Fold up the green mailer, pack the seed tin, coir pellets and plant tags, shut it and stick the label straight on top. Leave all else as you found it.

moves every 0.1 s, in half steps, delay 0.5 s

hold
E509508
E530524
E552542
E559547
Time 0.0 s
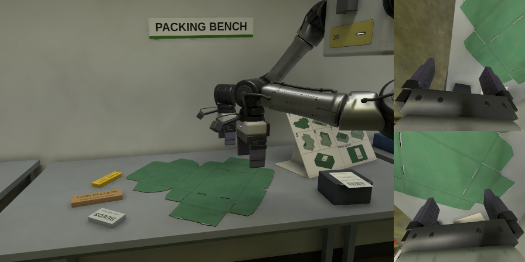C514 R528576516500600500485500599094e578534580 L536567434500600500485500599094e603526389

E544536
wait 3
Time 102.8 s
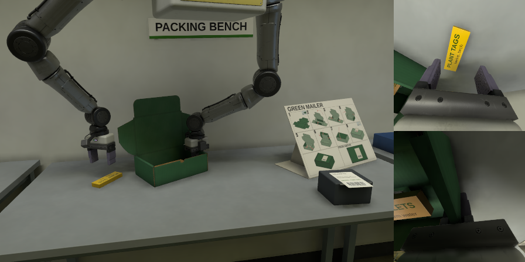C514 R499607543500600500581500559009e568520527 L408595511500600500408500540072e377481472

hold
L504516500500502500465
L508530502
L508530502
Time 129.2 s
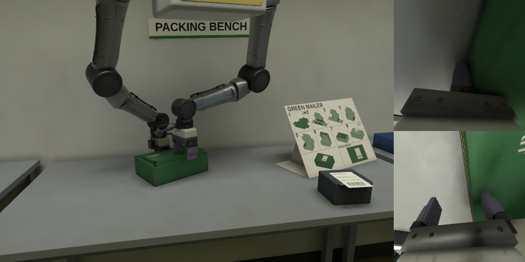C514 R488588507500600501442499581084e558517541 L458606547500600500559500420000e423511492

hold
hold
hold
R500474500 L499468502e474490499
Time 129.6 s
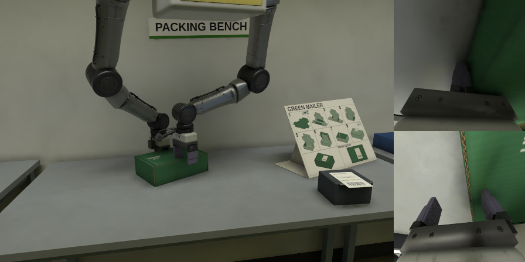C514 R488592507499600501442499581084e558518539 L458607547500600500559500420000e423511492

R500448500 L497434507
R497432501 L490406513
R499438502 L490398513
R500460500 L494402508
L497418507
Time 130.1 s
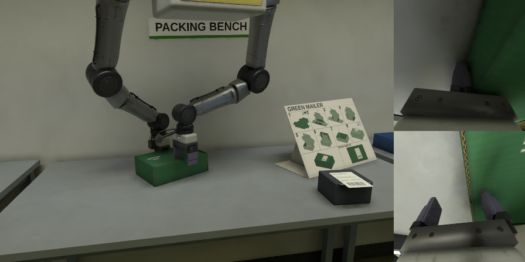C514 R488592507499600501442499581084e557518539 L458607547500600500559500420000e423511492

L497450505
hold
L500498500
L500500500
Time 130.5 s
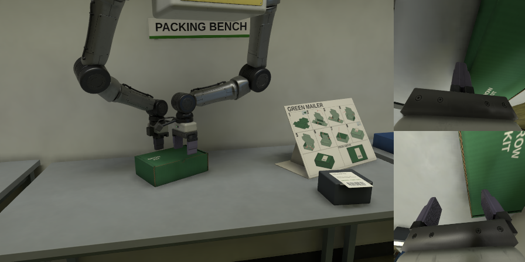C514 R488581507499600501442499581084e560517542 L457590549500600500559500420000e412507491

B500500499
B500500490
B500500474
B500500455
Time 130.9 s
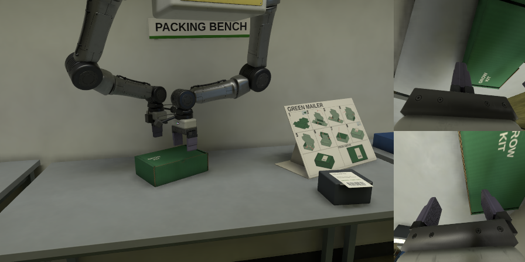C514 R488579508500600501442499581084e560517543 L456578550500600500559500420000e407505491

B500500442
B500500436
B500500438
B500500446
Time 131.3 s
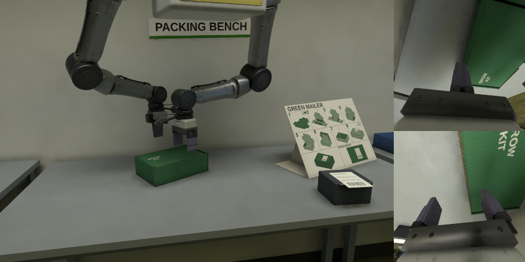C514 R488579508499600501443499582084e560517542 L457578551500600500558500419000e407505492

B500500461
B500500479
hold
hold
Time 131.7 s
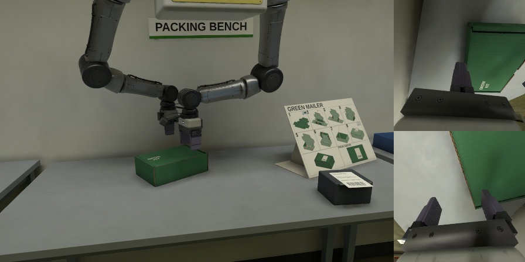C514 R494579511500600501457499590084e569517534 L470578559500600500544500410000e411505507

hold
hold
hold
R529496482500500500482
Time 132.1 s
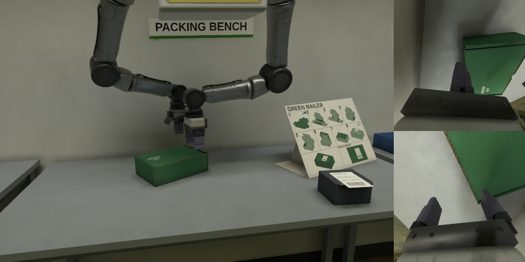C514 R497579513500600501467499594084e576517527 L479578562500600500535500406000e415505519

R560492465
R582492452502500500500
R582492452506502501500
R583490450512504502500
R587490449518506503500
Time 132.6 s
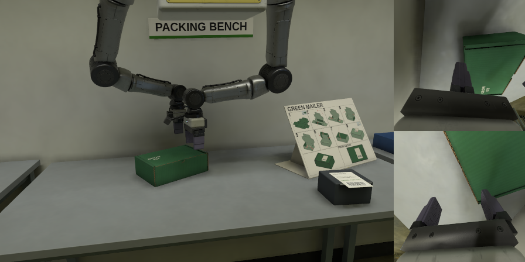C514 R497579513500600501466499594084e576517527 L478578562500600500535500406000e415505519

R594490444522506503500
R600490441524508504500
R605490435523508506500e582470452
R609490434525508506500e580464452
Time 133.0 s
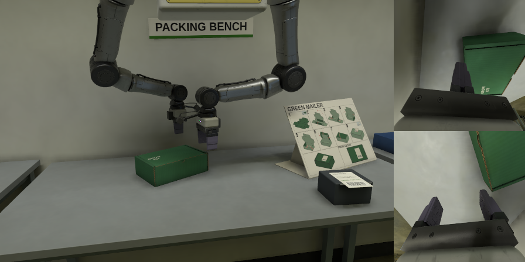C514 R511577504499600503467497594073e589516522 L479578562500600500535500406000e415505519

R612492430526508504500e577462445
R615494425528508504500e570460440
R617496421528508504500e559460442
R617496421529508507500e549462443
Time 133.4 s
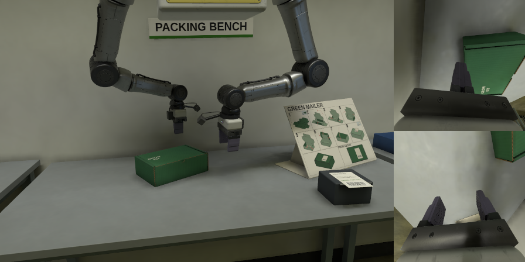C514 R530575493497598517472483594066e606512513 L478578562500600500535500406000e415505519

R615498421527508506500e537468443
R613500420528508504500e525474441
R609502422528508504500e513482439
R605504421525508506500e504488438
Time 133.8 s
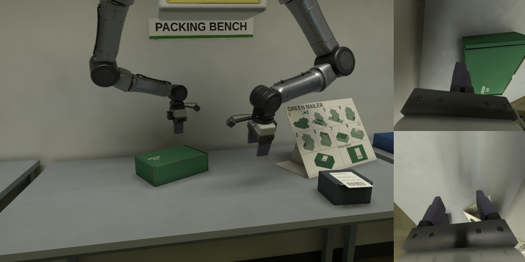C514 R554573478495594535478465591066e622504502 L478578562500600500535500406000e415505519

R598504426523508506500e496492437
R594506431524508504500
R589508437522508503500e486490421
R586510440520508503500e480490420
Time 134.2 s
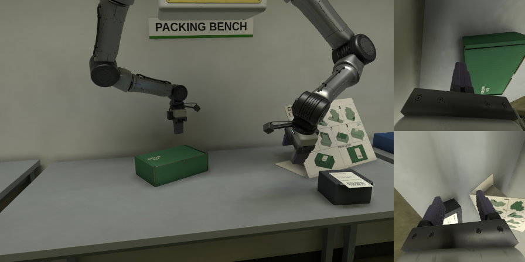C514 R581572460494583556486444582066e631496487 L478578562500600500535500406000e415504519

R587516449514506502500
R576524465508504501500
R552538502504502499500
R527548535
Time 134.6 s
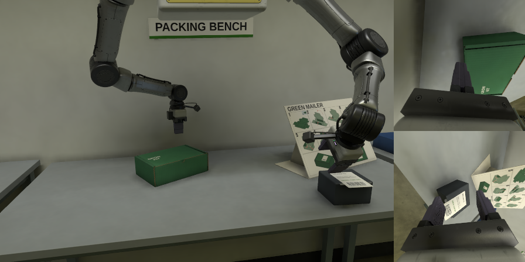C514 R599573446494573568492432572066e630495477 L478578562500600500535500406000e415504519

R508538538
hold
hold
hold
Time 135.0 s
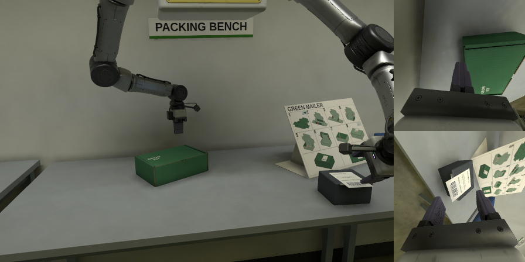C514 R616576436495565576497424565066e625494462 L478578562500600500535500406000e415504519

R497514518
R497528534
R495536546
R496534540
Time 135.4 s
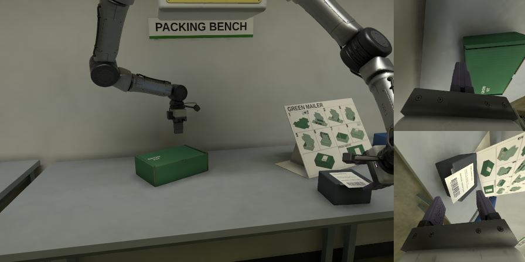C514 R620583441495564577496423564066e623496463 L478578562500600500535500406000e415504519

R498522526
hold
hold
hold
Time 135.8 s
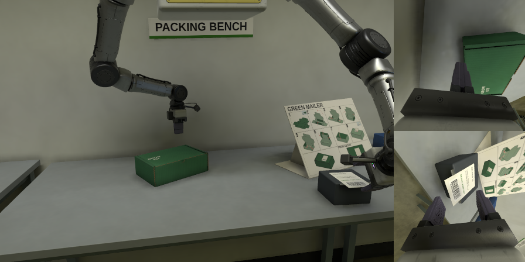C514 R619586444496564576496423564066e623497465 L478578562500600500535500406000e415505519

R500500500500498500460
R500500500500498500460
R500500500500500500460
hold
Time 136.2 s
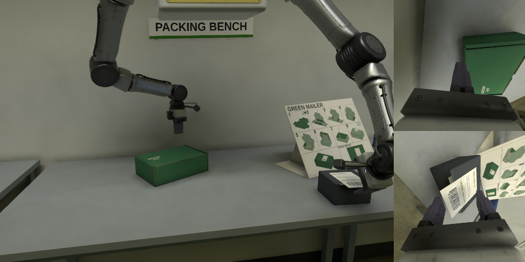C514 R619591449496564576496423564066e622499467 L478578562500600500535500406000e415505519

R500500500500500500460
R500500500500500500460
R500500502500500500460
hold
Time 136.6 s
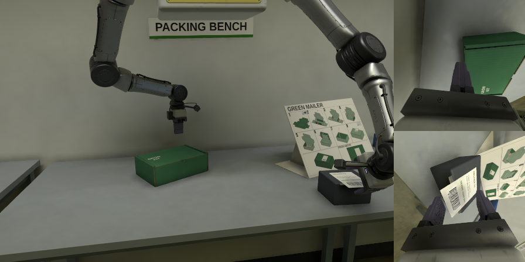C514 R619590449495564576496423564063e622499467 L478578562500600500535500406000e415505519

hold
hold
hold
hold
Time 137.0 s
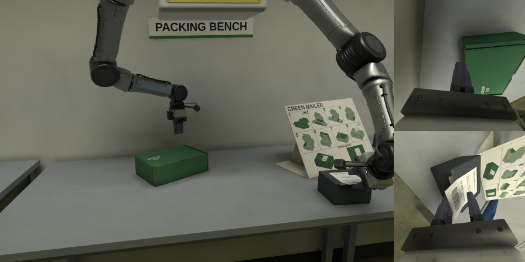C514 R619590449495564576496423564027e622499467 L478578562500600500535500406000e415505519

R500498500
R500488500
R500474500
R500452500
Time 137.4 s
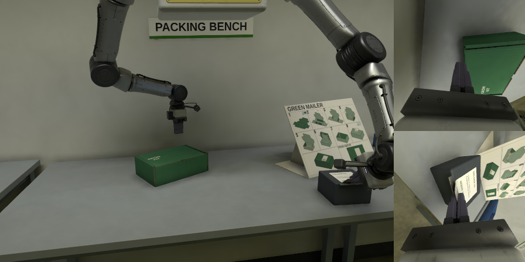C514 R619590449495564576496424564000e622499467 L478578562500600500535500406000e415505519

R500432498
R500420500e551462534
R493420505
R471430518500496500500
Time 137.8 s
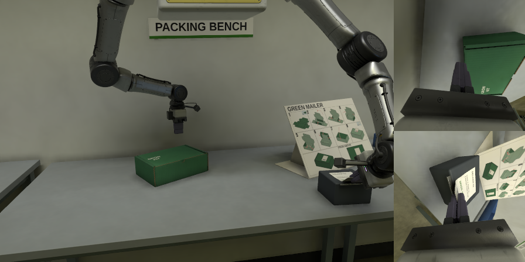C514 R619589449495564576496424564000e623498468 L478578562500600500535500406000e415505519

R451444529500492500500
R431464540502488502500
R420478546502488502500
R411488551502488500500
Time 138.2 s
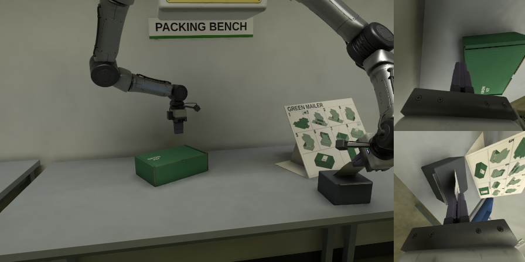C514 R619575449496565576496424565000e632491473 L479578562500600500535500406000e415504519

R407490554502488500500e493516533
R402494556502488500500e487522532
R396498559500488502500e483524532
R394500560500486502500e479528529
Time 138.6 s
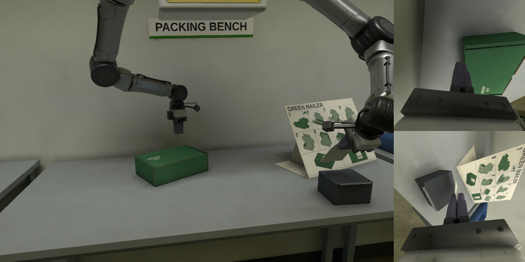C514 R608565456491565575492424565000e639486480 L479578562500600500535500406000e415504519

R389500564500486500500e473532530
R385500565500484500500e467536529
R380502567500484500500e461538530
R380504568500486500500e453542531
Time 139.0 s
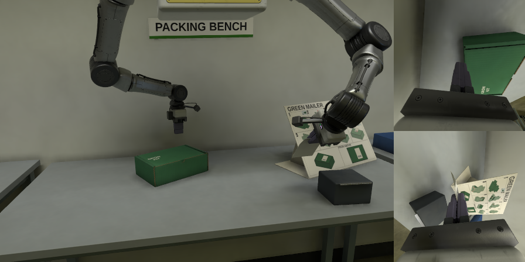C514 R588563467485565575487424563000e638489486 L478578562500600500535500406000e415505519

R380504567500486502500e446544534
R380506567500484502500e442544538
R382506567500484500500e438542537
R385508565500486500500e433540538
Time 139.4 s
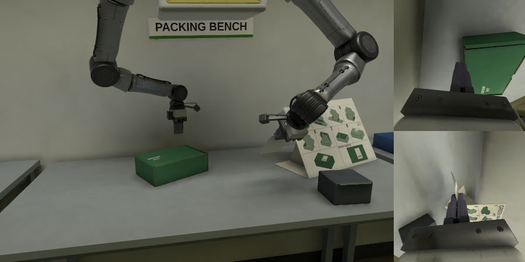C514 R565563480477565573480424562000e633496493 L478578562500600500535500406000e415505519

R387508563500486500500e429536540
R390510560500486500500e427532539
R394510556500486502500e429528540
R400508555500488502500e429524538
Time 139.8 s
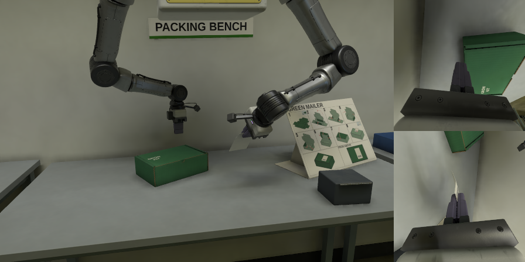C514 R537564496469565569473424559000e618507502 L478578562500600500535500406000e415505519

R407508552500488500500e431518538
R411508549500488500500
R414508547500490500500
R418508544500492500500
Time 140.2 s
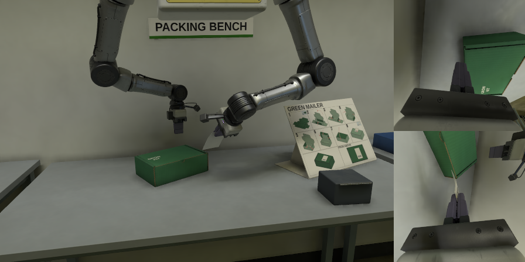C514 R516566507463565567468424556000e607512508 L478578562500600500535500406000e415504519

R421508542500494500500
R425508541e434504524
R431506538e438502523
R458502524
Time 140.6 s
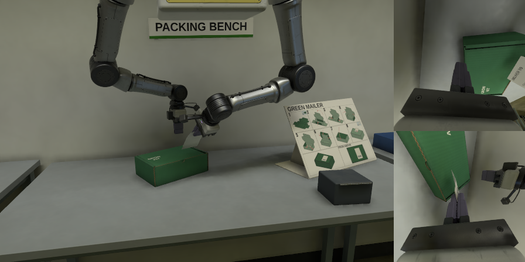C514 R497568518457564563464423553000e593516515 L478578562500600500535500406000e415504519

hold
R502500498
hold
R498502500
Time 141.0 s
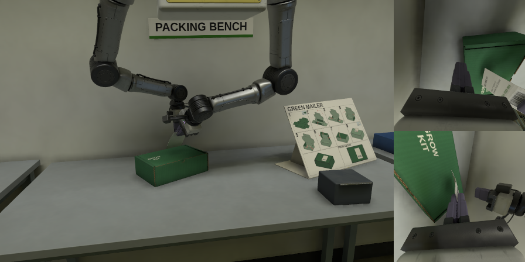C514 R481569527455564562462423552000e579518520 L478578562500600500535500406000e415504519

R500514502
R504526503
R504530501
R505526497
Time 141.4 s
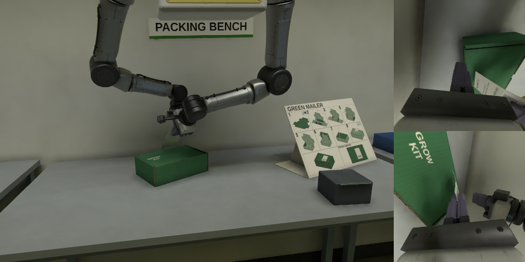C514 R477570529455564562462423552000e574518522 L478578562500600500535500406000e415505519

R505522491
R510522485
R513524484
R513528484
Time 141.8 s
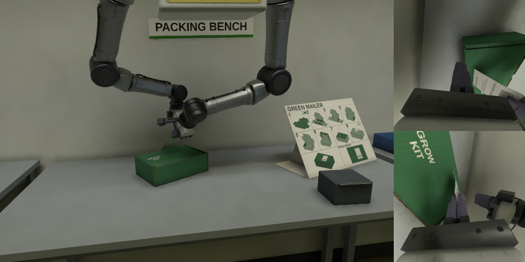C514 R477573529455564562462423552000e573518521 L478578562500600500535500406000e415505519

R510530487
R508532489
R505530491
R503528492
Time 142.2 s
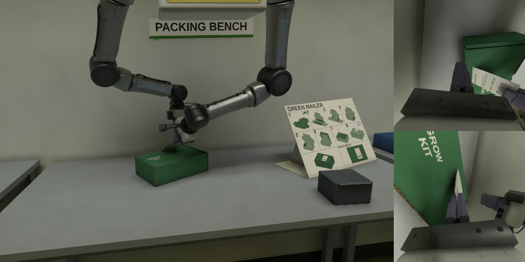C514 R479578527455564562462423552000e573519519 L478578562500600500535500406000e415505519

R503526496
R502522498e490500502
R500512500e493500505
hold
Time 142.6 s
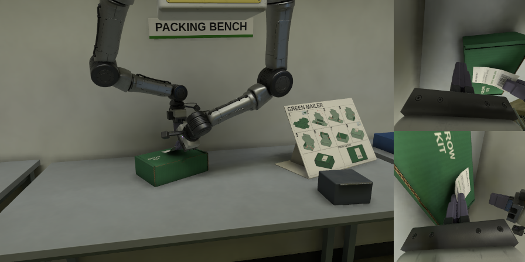C514 R481584525455564562462423552000e573520516 L478578562500600500535500406000e415505519

hold
hold
R500502500498500500514
hold
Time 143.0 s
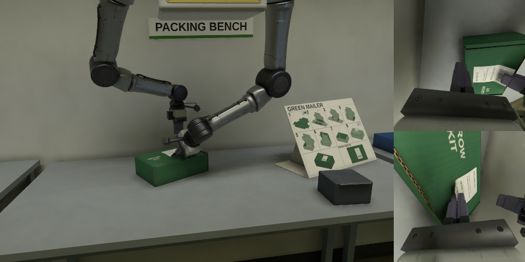C514 R481589524455564562462423552000e571520515 L478578562500600500535500406000e415505519

hold
R500502500500500500500
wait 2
R505496497
R508488489
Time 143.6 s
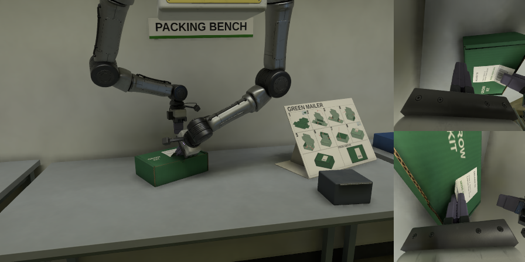C514 R481589524455564562462424552000e571520515 L478578562500600500535500406000e415505519

R513482482
R516476476
R510470489
R490464515
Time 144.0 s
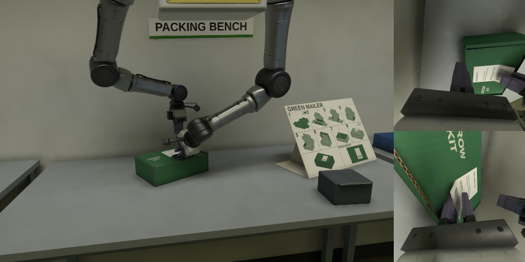C514 R481589524455564562462423552014e571520515 L478578562500600500535500406000e415505519

R477484531
R480524525
R492550511
R498542502
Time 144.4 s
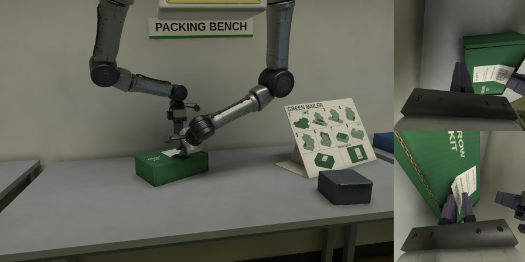C514 R484586521455565562462424552014e574520514 L478578562500600500535500406000e415505519

R500524502
R500510500
R500502502
R495490507e498498514
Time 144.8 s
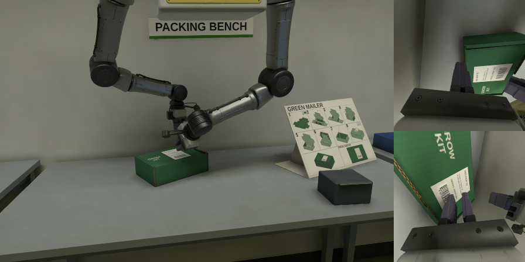C514 R481584525455564562462424552014e573520516 L478578562500600500535500406000e415505519

R484486522
R469490544
R469502544
R480512527
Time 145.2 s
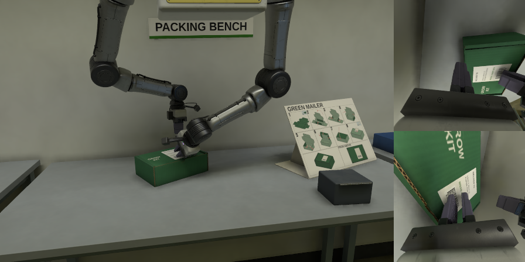C514 R480589525455564562462423552013e570520514 L478578562500600500535500406000e415505519

R495516509
R500512502
R497502504
R495492507
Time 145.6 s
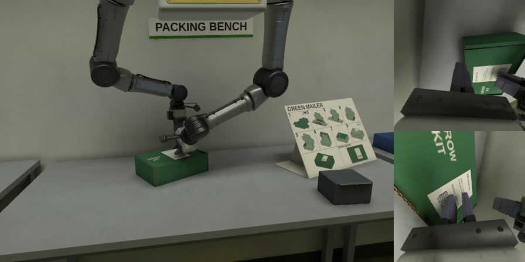C514 R476588531455564562462423552014e567519519 L478578562500600500535500406000e415505519

R484488522
R469492542
R467500543
R480512527
